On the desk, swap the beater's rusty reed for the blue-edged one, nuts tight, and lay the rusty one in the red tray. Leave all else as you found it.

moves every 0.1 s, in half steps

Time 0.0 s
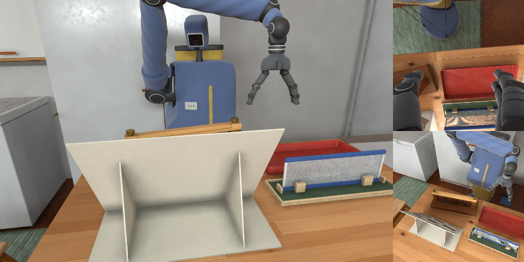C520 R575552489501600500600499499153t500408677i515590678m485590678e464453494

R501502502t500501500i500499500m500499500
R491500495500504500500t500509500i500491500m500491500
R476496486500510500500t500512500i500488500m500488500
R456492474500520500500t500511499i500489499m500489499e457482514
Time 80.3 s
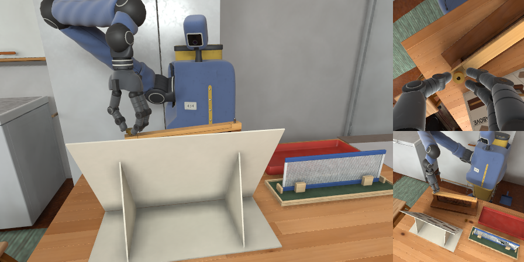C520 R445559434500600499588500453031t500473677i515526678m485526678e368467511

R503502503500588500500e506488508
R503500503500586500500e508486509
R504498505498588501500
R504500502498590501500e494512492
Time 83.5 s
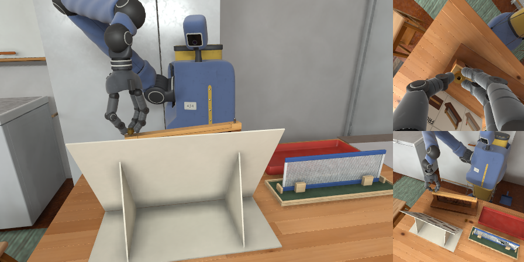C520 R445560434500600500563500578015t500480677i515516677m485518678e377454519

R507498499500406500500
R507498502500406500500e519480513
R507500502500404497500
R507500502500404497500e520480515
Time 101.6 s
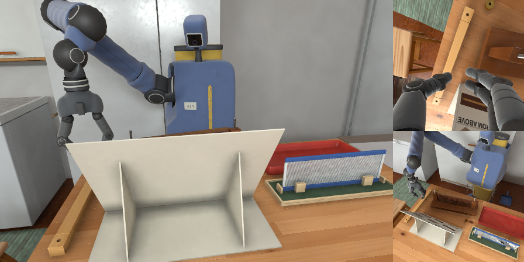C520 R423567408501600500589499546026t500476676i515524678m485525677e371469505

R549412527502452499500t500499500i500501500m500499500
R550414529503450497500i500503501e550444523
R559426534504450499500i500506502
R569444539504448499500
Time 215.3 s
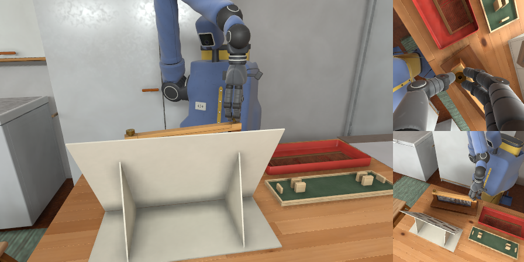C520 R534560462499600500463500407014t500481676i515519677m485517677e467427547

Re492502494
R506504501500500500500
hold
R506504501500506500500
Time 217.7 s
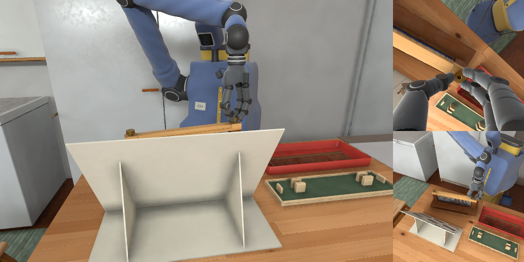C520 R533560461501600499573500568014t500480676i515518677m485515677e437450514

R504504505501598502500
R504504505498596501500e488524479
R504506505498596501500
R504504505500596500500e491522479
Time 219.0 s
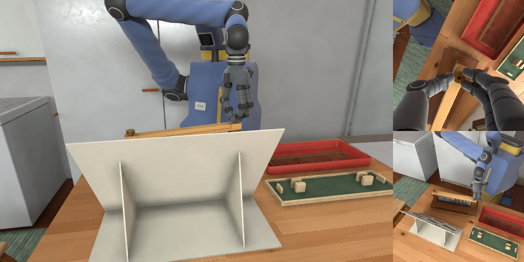C520 R533560462500600500558500418014t500480676i515517677m485516677e432462502

R505506503500496500500t500503499i500498499m500498499e503488510
R505506503500492500500t500499500i500501500m500501500e507480518
R505504503t500498500i500502500m500502500e507480518
R504504502500490500500t500497500i500503500m500503500e507480518
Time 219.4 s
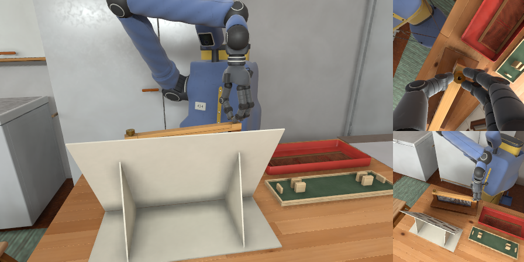C520 R533560462500600500560500420018t500478677i515519677m485517677e433459505

R504504502500456500500t500496500i500504500m500505500e507478521
R501502502500420500500t500495500i500505501m500507501
R500500500500406500500i500504501m500507501e508476525
R502500499500406500500t500498500m500504501
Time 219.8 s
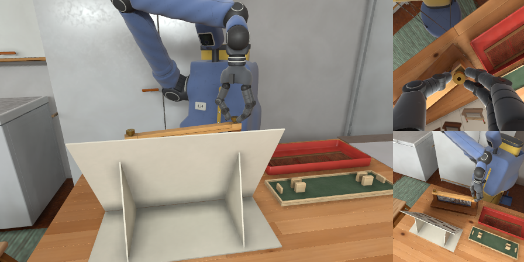C520 R533561462499600500591500460029t500473677i515524678m485524678e436454510

R503500500500410500500i500502500e510476525
R503500500502414499500e503486516
R502502499502414499500
R503502497500410500500
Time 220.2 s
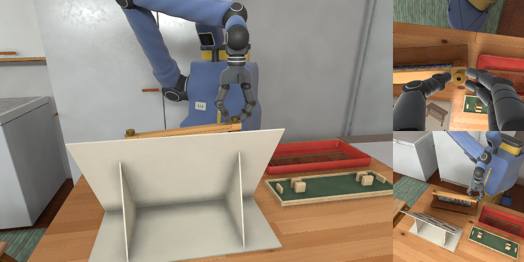C520 R533561461500600500596500527031t500473677i515525678m485526678e437451513

R504500499500406500500
R504500502500402500500e513474528
R504500502499402498500
R503500500499402498500e515474531
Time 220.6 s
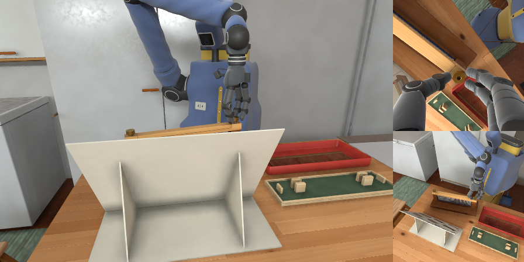C520 R533560461500600500561500579031t500473677i515526678m485526678e440446518

R503502500500400500500
R504502502500402500500e523476531
R506500501502402499500
R504500502502402499500e521476532
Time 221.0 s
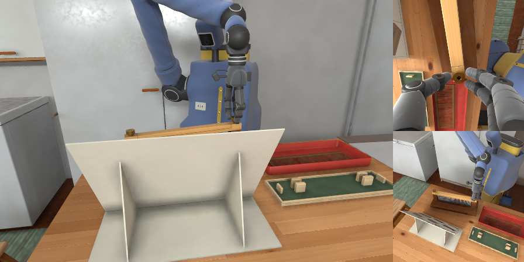C520 R534560461500600500480500598031t500473677i515526678m485526678e445441525

R503502500499402498500
R504500502499402498500
R504500502500400500500e527476532
R503500503500402500500
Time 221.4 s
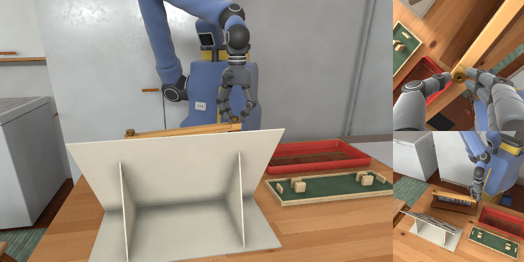C520 R534560461500600500423500564031t500473677i515526678m485526678e451435532

R503502503500402500500e528478534
R503502503502402499500
R503500503502400499500e531480534
R503500500499402498500
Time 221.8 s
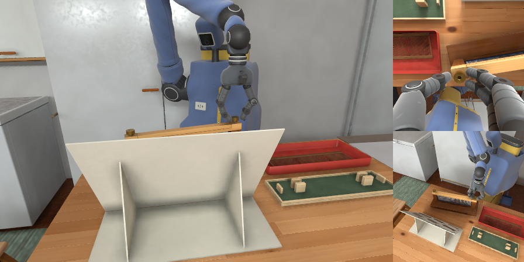C520 R534560462500600501401500484031t500473677i515526678m485526678e459431539

R503500500499402498500
R501500502500400500500e536484535
R501500502500400500500
R503500503502414499500
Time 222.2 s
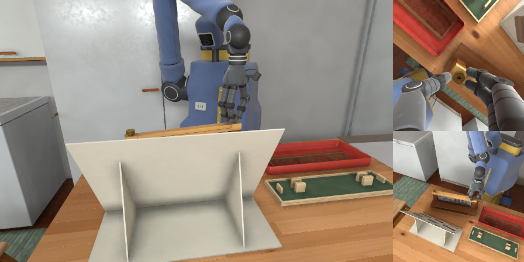C520 R534560462500600500440500420031t500473677i515526678m485526678e467427546

R503502503502454499500
hold
R500502500500500500500
hold
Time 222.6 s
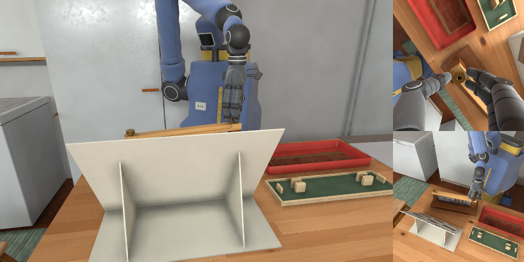C520 R534560462500600501458501409031t500473677i515526678m485526678e468427547

hold
R504502502500494500500t500505500i500496500m500495500
R501502502500490500500e496500498
R501500502498492501500t500505500i500496500m500495500e493500498
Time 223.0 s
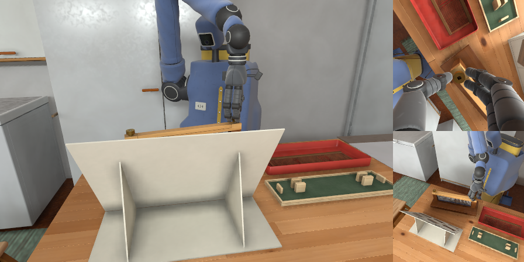C520 R534560462500600501462501408025t500476677i515523678m485523678e468427547

Rt500505500i500496500m500495500e497500500
R503502500500500500500t500501500i500496500m500495500
Ri500496500m500495500
Ri500496501m500500499
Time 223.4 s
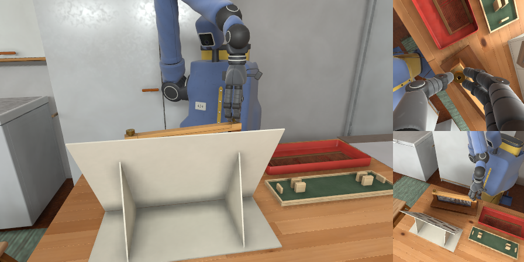C520 R534560462500600500463500407019t500477677i515519678m485518679e467427547

Ri500496500
Ri500495500m500501500
R503502503500506500500t500506498i500497498m500495499
R504502502500540500500t500510496i500495497m500492498e472508479
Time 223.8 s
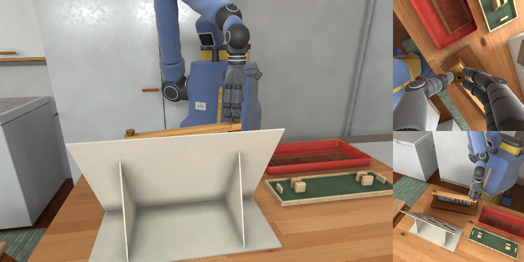C520 R534560462500600500457500410017t500478677i515517678m485518678e467427547

R504502502500574500500t500507498i500496498m500494499
R503502500500592500500t500507498i500494498m500494499
R504502499498598501500t500508497i500493497m500494498
R504502499500600503500t500510496i500492497m500493497
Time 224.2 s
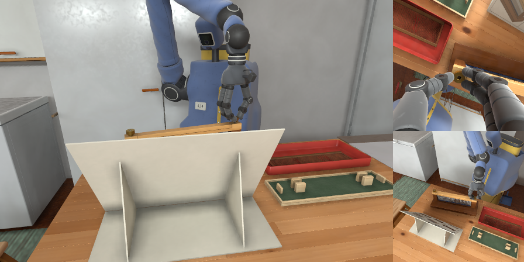C520 R534560462500600500409500459016t500479676i515517678m485517678e458431539

R504502499501600502500t500511496i500492497m500492497e470520470
R503502500500600500500t500512496i500491497m500491497
R503502500498600501500
R503502500500600503500e475520469
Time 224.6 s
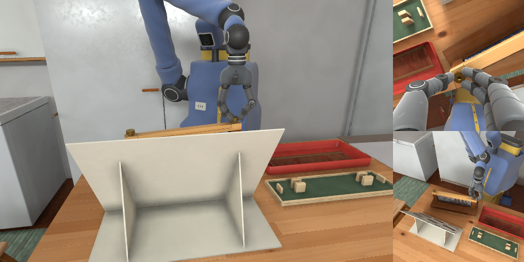C520 R534560461501600500406501535015t500479676i515517678m485517678e450436532

R503502500500600503500
R503502500498600501500e474520472
R500502500500600500500
R501502502500600500500e478522474
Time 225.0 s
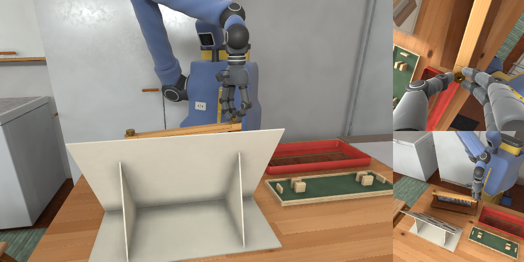C520 R534560461501600500457501590015t500479676i515517678m485517678e444441525

R501502502501600502500
R501502502500600503500
R501502502500598503500e484520474
R501502502500596500500
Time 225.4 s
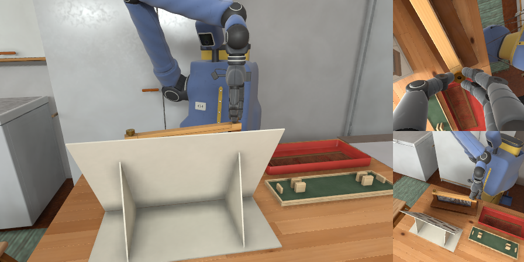C520 R533560461500600500532500595015t500479676i515517678m485517678e440446518

R501502502500596500500e485522476
R501502502501594502500
R503502503500590503500e498510488
R503502503498588501500e499504496
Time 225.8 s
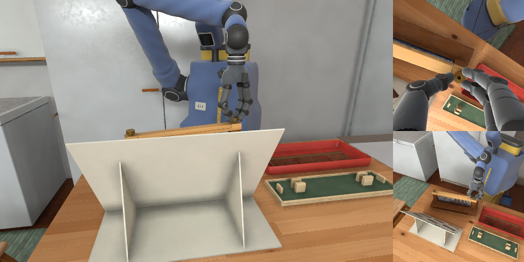C520 R533560461500600499586500550015t500479676i515517678m485517678e437451514

R503502503498586501500
R503502503500590500500e491520479
R503502503501594502500
R503502503501596502500e492522478
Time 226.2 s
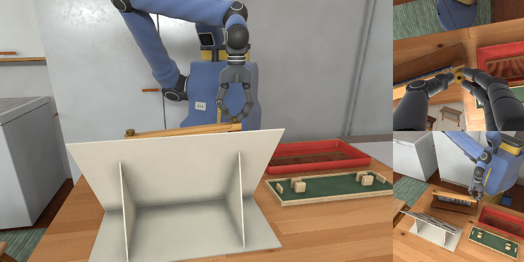C520 R533560461500600500598500483015t500479676i515517678m485517678e435455509

R503502503500596500500
R504502505500596500500e491522479
R505504503501594502500
R505502503500570503500
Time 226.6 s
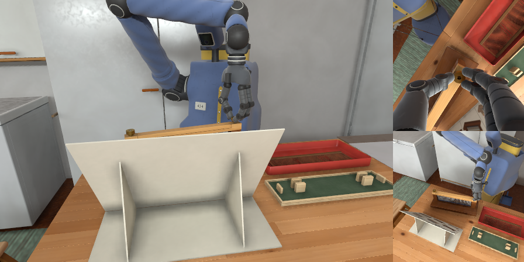C520 R533560461500600500563500422015t500479676i515517678m485517678e433460504

R504502502498530501500
R504502502500506500500
hold
Rt500511496
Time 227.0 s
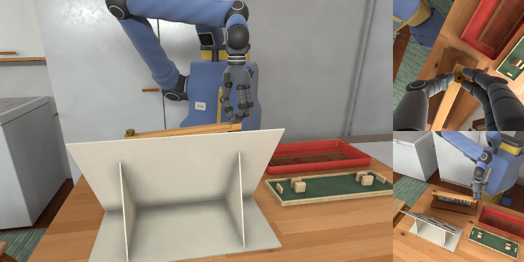C520 R533560462500600500558500418015t500479676i515517678m485517678e433461503

R503502503500498500500t500505498i500495498m500496498e503490510
R503502503500494500500t500499500i500501500m500501500e505482519
R503502503500494500500t500498500i500502500m500502500e507480521
R503502500t500497500i500503500m500503500e507480518
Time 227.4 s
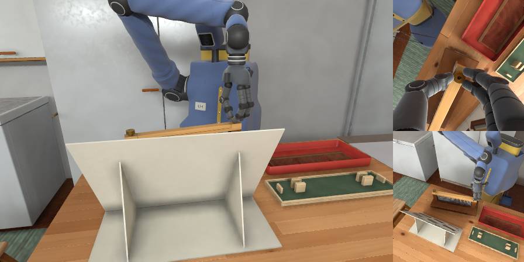C520 R533560462500600500560500420019t500478677i515519678m485519678e434458506

R503502500500474500500t500496500i500503500m500503500e507480518
R503502500500434500500t500495500i500507500m500507500
R500502500500412500500t500497500e509476526
R500502500500408500500i500504500m500504500
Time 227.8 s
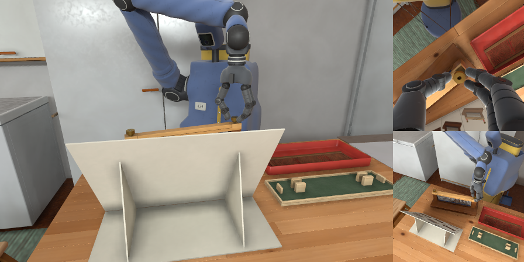C520 R533560461499600500591501459030t500473677i515525678m485525678e436453511

R503500500500408500500
R502500499500412500500
R503500497502416499500
R503502500502412499500
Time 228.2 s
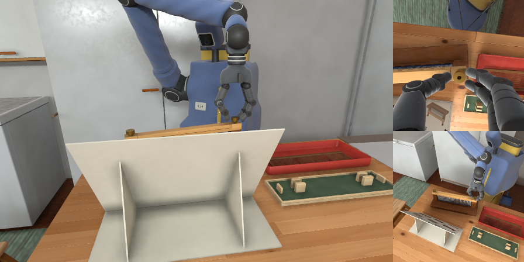C520 R533560461500600500596500526030t500473677i515526678m485526678e438450515

R503502500499406498500
R503500500499404498500
R503500500500402500500e519472529
R504502499500402500500
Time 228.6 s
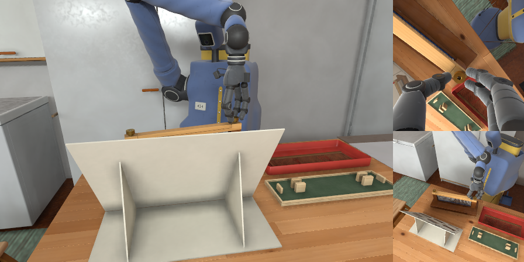C520 R533560461500600500553500585030t500473677i515526678m485526678e441445520

R506502501500402500500e520474530
R504502502500402500500
R504500502500402500500e521476532
R503502500499402498500
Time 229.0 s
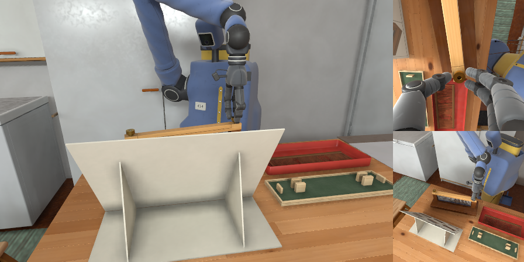C520 R534560461500600500479500598030t500473677i515526678m485526678e446440526

R503502500499402498500e522476533
R501500502500402500500
R505500503500402500500
R505502503502402499500e528480531
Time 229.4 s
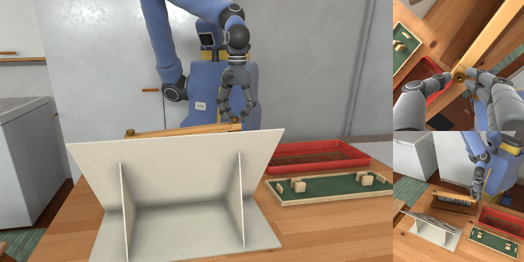C520 R534560461500600500417500556030t500473677i515526678m485526678e452435533

R501502502502402499500
R501500502500402500500
R503500503499402498500e532480533
R504502502499402498500
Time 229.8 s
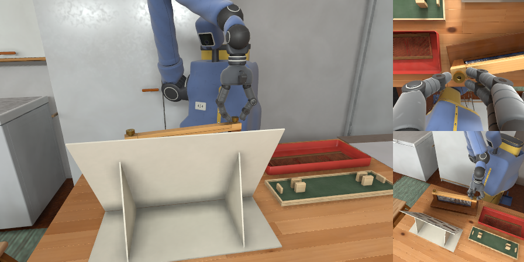C520 R534560461500600500401500484030t500473677i515526678m485526678e460430540

R503502503500400500500
R501500502502396499500e538486533
R501500502502398499500
R501500502500404500500
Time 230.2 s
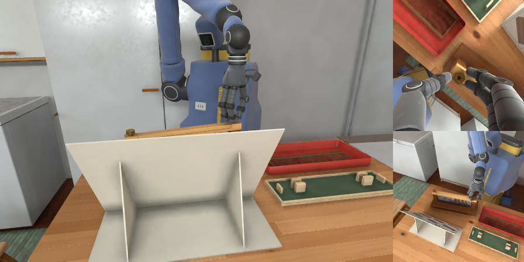C520 R534560462500600501442500419030t500473677i515526678m485526678e468427547

R501500502500438500500
R501502502500478500500
hold
hold
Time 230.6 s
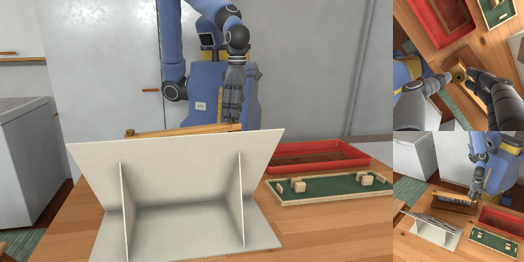C520 R534560462500600501458500409030t500473677i515526678m485526678e472426550

R504502502500496500500t500503500i500496500m500497500
R504502502500490500500t500505500i500495500m500495500e491502495
R504500502500492500500t500505500i500495500m500495500
Rt500505500i500495500m500495500
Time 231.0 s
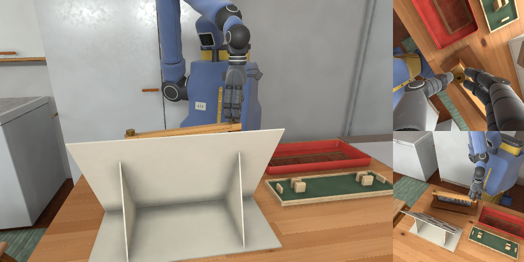C520 R534560462500600501463501407022t500477677i515521678m485521678e470426549

R501502502t500501500i500495500m500495500
Ri500495500m500495500
Rt500499500i500495500m500499500
Rt500505499i500498499m500498499
Rt500510497i500495498m500495498
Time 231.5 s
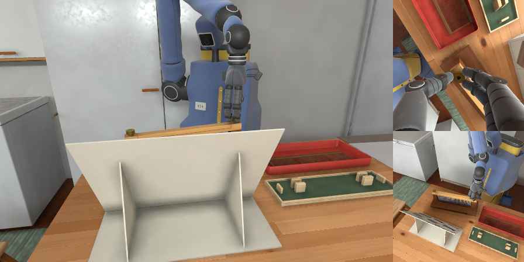C520 R534560462500600501463500407019t500477677i515517679m485519678e470426549

R504502502500506500500t500513495i500493497m500492497e489502493
R503502500500540500500t500510496i500494497m500493497e465508477
R503502500500578500500i500493498
R502502499500596500500t500510496i500492497m500492497
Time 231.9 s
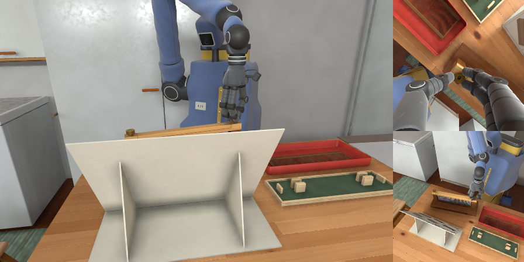C520 R534560462500600501429501429016t500479676i515517678m485518678e464428544

R504500499498598501500t500512496i500491497m500491498
R504500499498600501500t500514495m500491497
R503502500500600500500e469516471
R503502500501600502500
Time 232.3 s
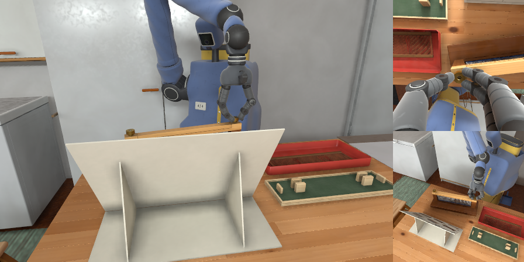C520 R534560461501600500400501498015t500479676i515517678m485517678e456432537

R503502500500600503500
R503502500498602501500
R502502499500602500500e470522470
R502502499500600500500
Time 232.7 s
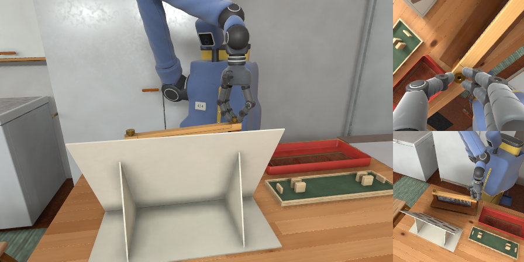C520 R534560461501600500428501570015t500480676i515517678m485518678e449437530

R503502500500600503500
R501502502501598502500e480522473
R501502502500600500500
R501502502498600501500
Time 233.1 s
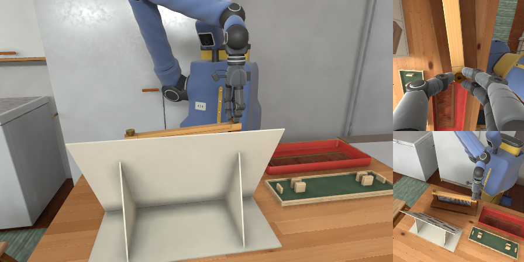C520 R533560461501600499497501600015t500480676i515517678m485518678e443442523

R501502502500598503500e486520473
R501502502501596502500
R503502503500596500500e485522476
R503502503500596500500
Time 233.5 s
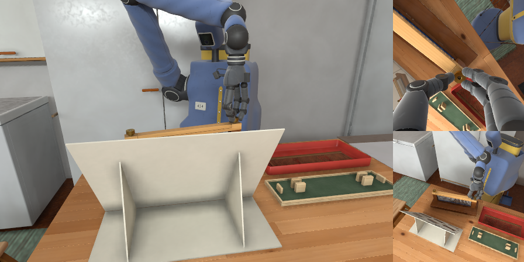C520 R533560461501600499558500581015t500480676i515517678m485517678e439447517

R503502503501592502500
R503502503500586503500e493516482
R504502502500586503500e500504497
R503502503498590501500e498506494
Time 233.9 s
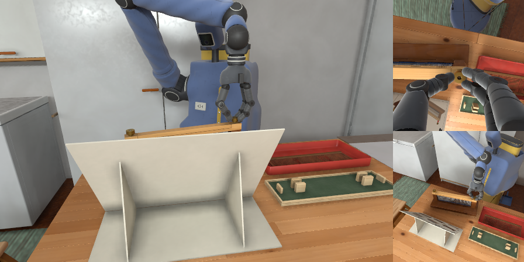C520 R533560461500600500599500517015t500480676i515517678m485517678e437451513

R503502503500594500500
R504502502500596500500e489522478
R504502502501596502500
R504502502501596502500i500490496e493520479
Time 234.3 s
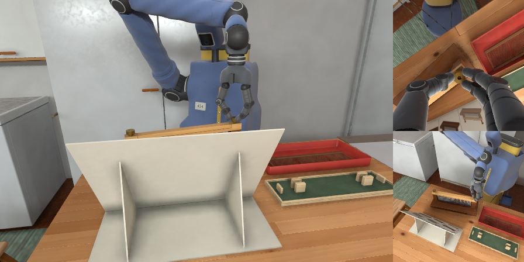C520 R533560461500600500584500446015t500480676i515517678m485517678e434456508

R504502502498594501500
R504502502498566501500
hold
hold
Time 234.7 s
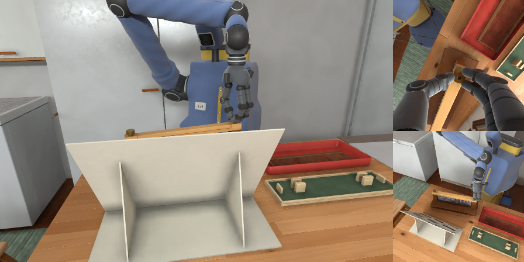C520 R533560462500600500558500418015t500480676i515517678m485517678e433460505

R503502500500496500500t500511496i500491497m500492498e505486512
R503502500500494500500t500505498i500496499m500497499e508480519
R505502503500494500500t500499500i500501500m500501500e506486513
R507502505500490500500t500498500i500502500m500502500
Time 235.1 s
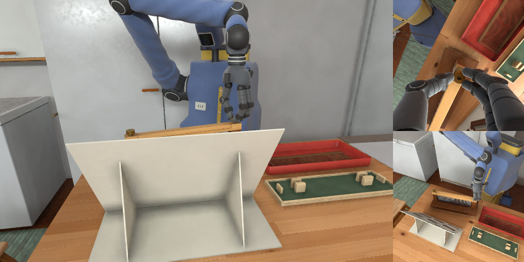C520 R533560462500600500560500420017t500479677i515517678m485518678e434457507

R505502503500458500500t500497500i500503500m500503500
R503502503500424500500t500497500i500504500m500503500
R503500503500408500500t500495500i500507500m500506500e510474525
R503500500500404500500t500497500
